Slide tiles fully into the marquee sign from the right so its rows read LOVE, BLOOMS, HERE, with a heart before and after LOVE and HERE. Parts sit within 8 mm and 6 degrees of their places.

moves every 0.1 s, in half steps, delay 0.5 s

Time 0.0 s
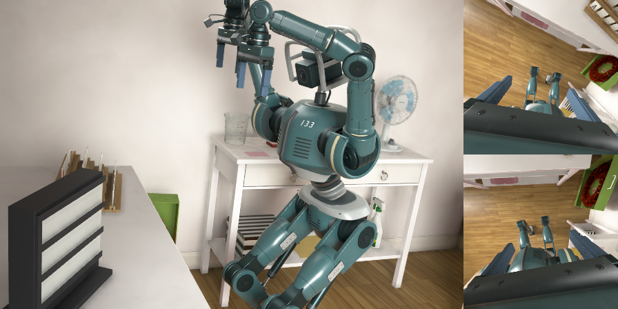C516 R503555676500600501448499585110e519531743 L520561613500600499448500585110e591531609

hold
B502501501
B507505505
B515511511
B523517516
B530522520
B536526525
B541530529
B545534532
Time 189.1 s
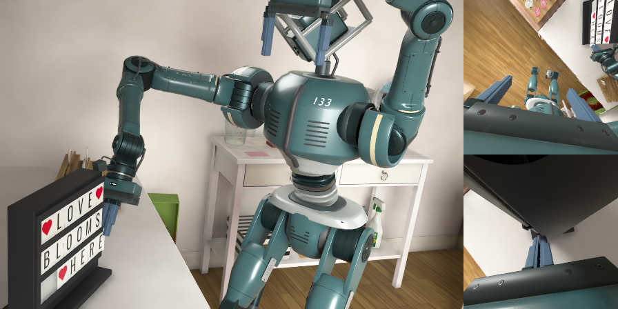C516 R441639525488586451403500523002e439558619 L531526503500600499421500561110e599496524

R506496519
R507492539
R501488569503504496500e498514576
R487484593505512493500
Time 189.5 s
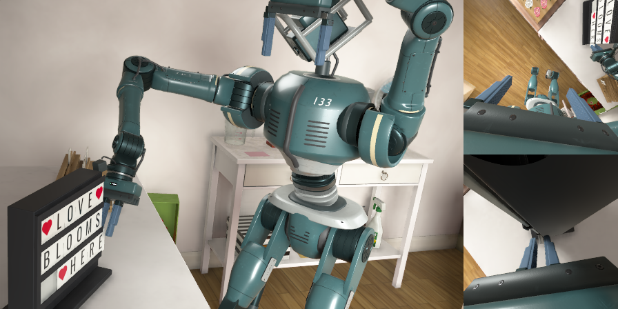C516 R441639525488586451403499523015e439558619 L531526503500600499421500561110e599496524

R465484610508532483500
R448482616513552476500
R442484613518570470500
R443484611522582469500
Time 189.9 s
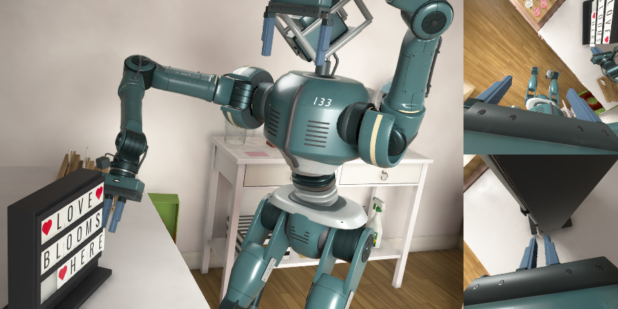C516 R442638531488586451403500523015e439557623 L531526503500600499421500561110e599496524

R443484609524588471500
R443484609523590477500
R443484607524592483500
R443482609526594489500
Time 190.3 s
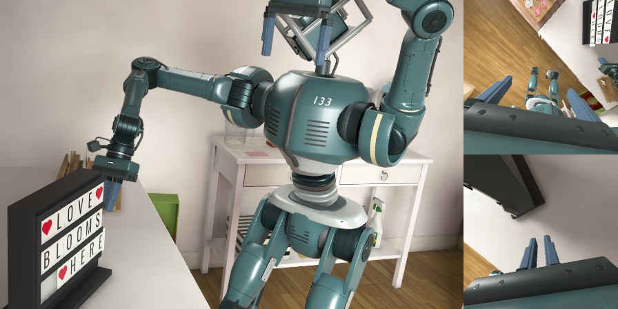C516 R434634554488591461413509549015e441560645 L531526503500600499421500561110e599496524

R443482607525594495500
R441480609524594501500
R441480609525592507500
R443480607525590511500
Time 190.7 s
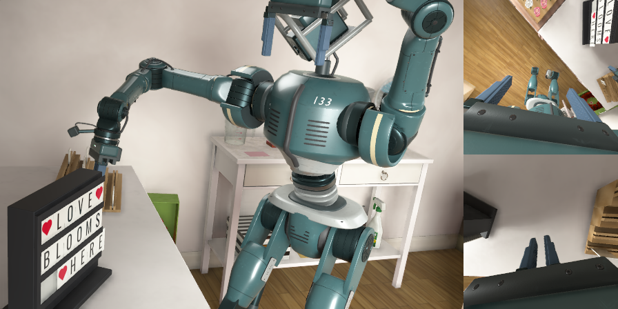C516 R422631578488598484462510592015e445562657 L531526503500600499421500561110e599496524

R443480607524590517500
R443480609525590524500
R443478611526584530500
R443480609524576529500
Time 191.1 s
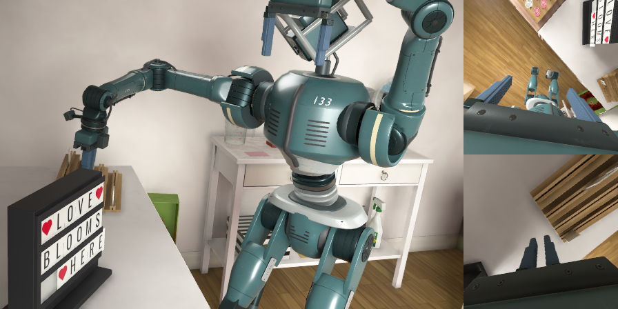C516 R410627600489599510529494596015e447563662 L531526503500600499421500561110e599496524

R443484605519558525500
R447490596511538520500
R458496573507518511500
R471502549503506504500
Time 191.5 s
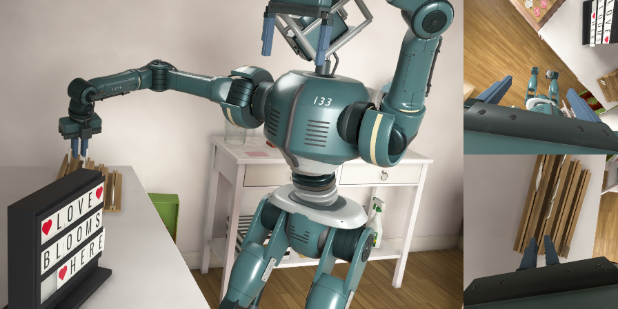C516 R398623623490594534582488556015e448564664 L531526503500600499421500561110e599496524

R485506524
R493508509
R498506502
hold
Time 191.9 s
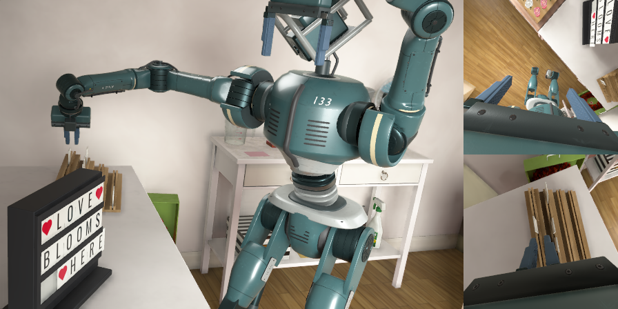C516 R386620645491587548598499520015e449565666 L531526503500600499421500561110e599496524

hold
hold
hold
R500514500
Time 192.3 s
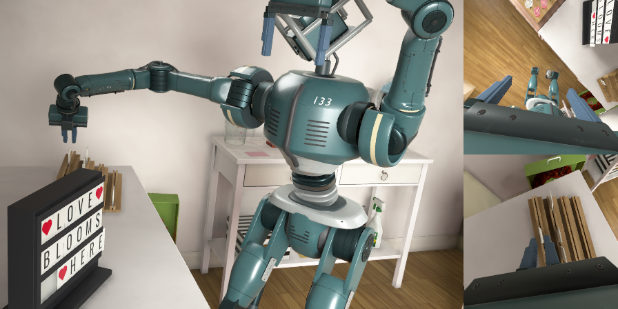C516 R383621650491587549598499519015e449565666 L531526503500600499421500561110e599496524

R498530500
R498542500502500500500
R498544500
R500540500
R500532500
R500516500
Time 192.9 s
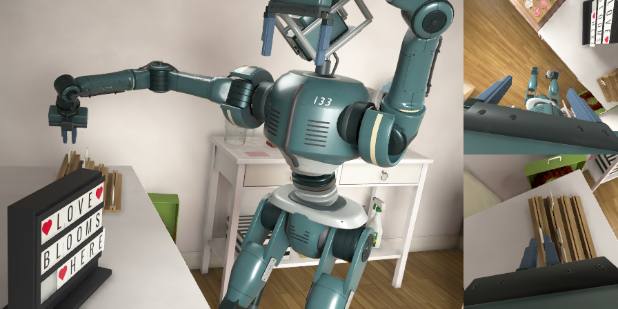C516 R383623649491587549598500520015e449565666 L531526503500600499421500561110e599496524

R500506500
hold
hold
R500498500500500500485
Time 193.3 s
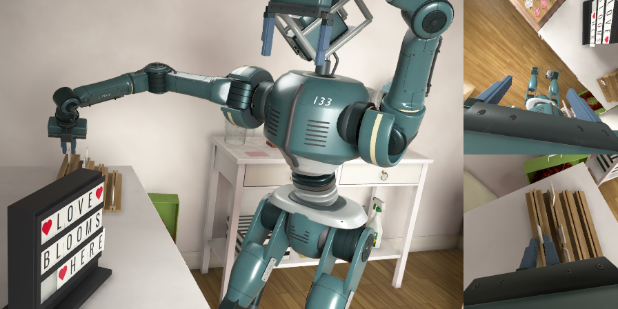C516 R383632649491586549598499520015e448566664 L531526503500600499421500561110e599496524

hold
hold
hold
R500498500
R500486500
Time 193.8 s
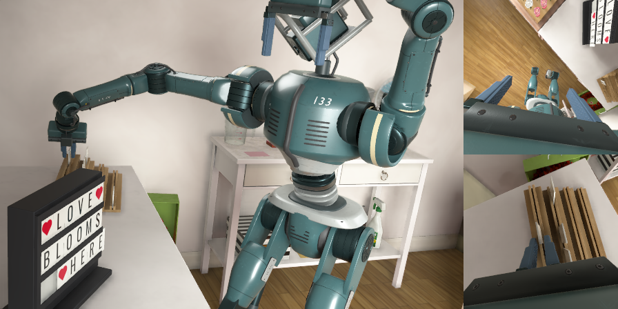C516 R383634649490586549598500520015e448566664 L531526503500600499421500561110e599496524

R500468498
R503442496
R510426489498496498500
R530436454493484491500
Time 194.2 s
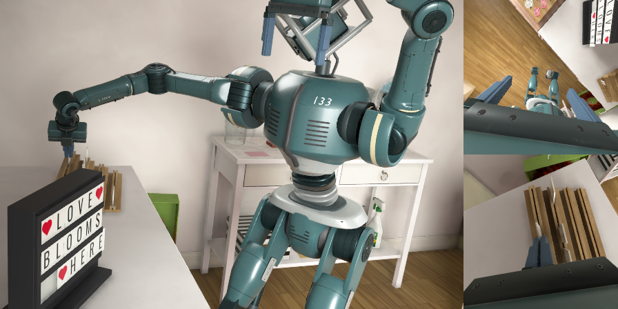C516 R383634649490586549598500520002e448566664 L531526503500600499421500561110e599496524

R551462418488466484500
R564496398481444477500
R567522390473424472500
R567532390469412474500
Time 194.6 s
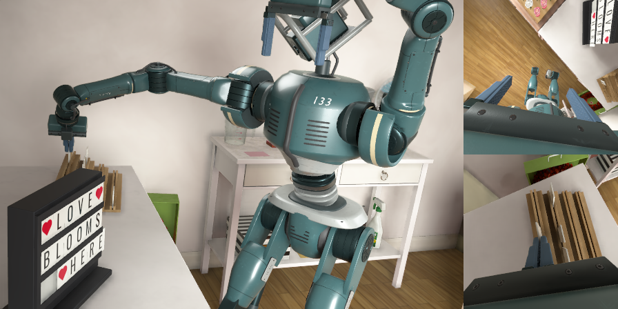C516 R383627649490587549598500520002e449566665 L531526503500600499421500561110e599496524

R565532394468410480500
R565532394470408486500
R563532393471406492500
R565530392470406500500
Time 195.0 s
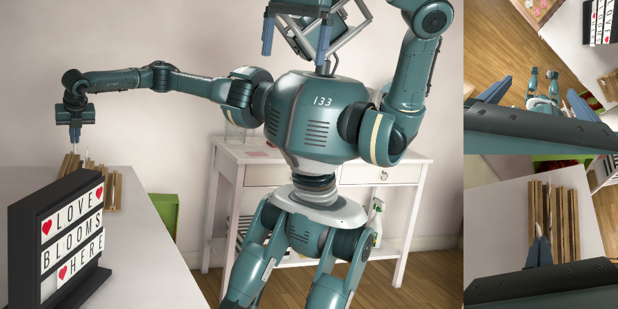C516 R392618635488591539590493543002e451566668 L531526503500600499421500561110e599496524

R565528394471406506500
R565528394470406514500
R563528391471408520500
R565526392472410529500
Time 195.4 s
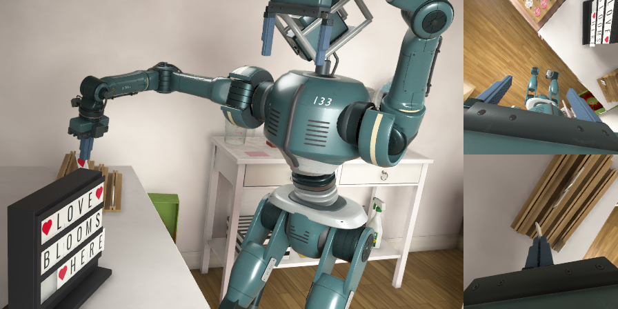C516 R406624612486599511544496590002e452567671 L531526503500600499421500561110e599496524

R565526394471412534500
R565526394472416541500e478496467 Le500500500
R563524391474422545500
R557520389476434543500
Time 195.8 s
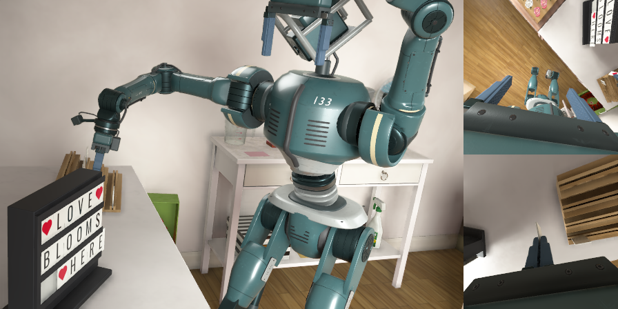C516 R420630590485597481477516596002e453567671 L531526503500600499421500561110e599496524

R553522390483450534500
R536516400489470523500
R515510415492486511500
R500504439
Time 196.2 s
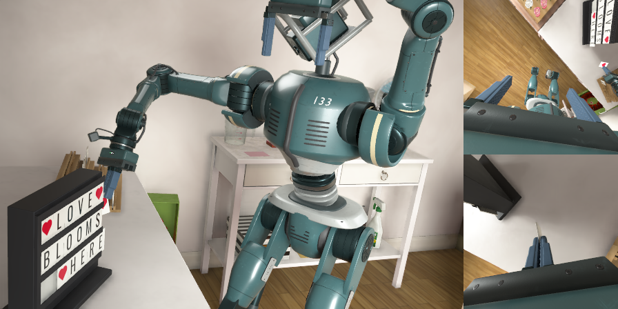C516 R433635568485587452421519559002e449567666 L531526503500600499421500561110e599496524

R495502461500498500500
R495500477
R498500488e496492483
R497500494
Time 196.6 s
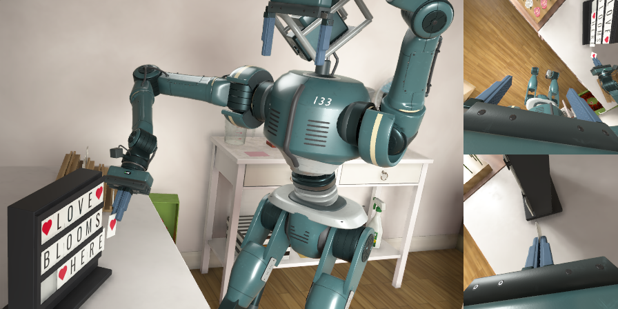C516 R444639545485575436403501524002e442567649 L531526503500600499421500561110e599496524

hold
hold
hold
hold
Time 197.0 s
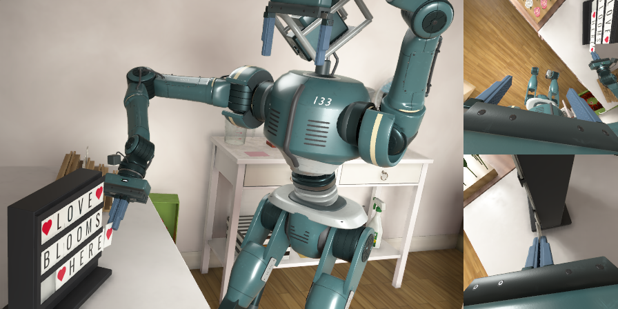C516 R443640536486574435402500522002e439567639 L531526503500600499421500561110e599496524

R501498496
R499498492
R497498490
R497498492
R495498493
R495500495
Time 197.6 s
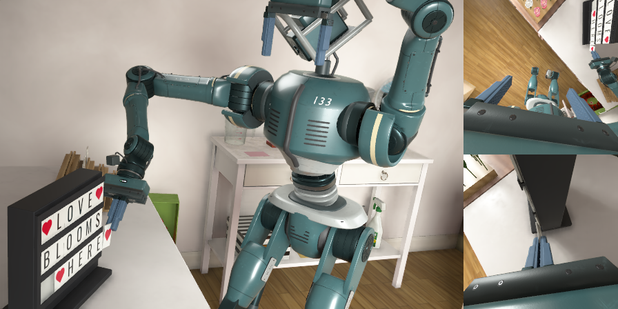C516 R443640535485574435402500522002e439566638 L531526503500600499421500561110e599496524

R496506497
R498508498
R497508496506502501500
R497502492512502498500
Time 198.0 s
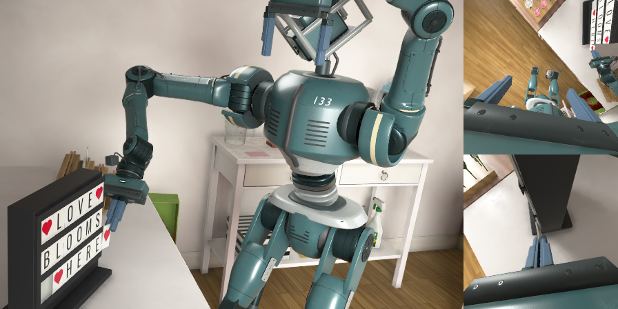C516 R443639533485574435402500522002e439566636 L531526503500600499421500561110e599496524

R496498487519502496500
R496494483523500495500
R495496479523500495500
R495496477517500496500
